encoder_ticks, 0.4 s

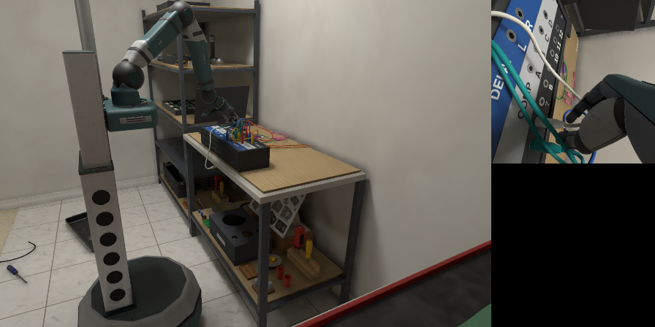R joints -18 42 125 -40 -50, 579 150 945, 53 -31 -79, 56 82 5, 7, tips 15 31 125, 16 63 125, 7 44 74. Torso joints 736. Base. Camera -73 -1338 1339, 40 85 -35, 91 -42 0
1846,2521,3469,1594,1478,7,15,31,125,16,63,125,7,44,74,736,0,0,2048

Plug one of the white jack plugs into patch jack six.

1843,2509,3476,1599,1479,8,15,29,125,15,64,125,7,44,74,736,0,0,2048
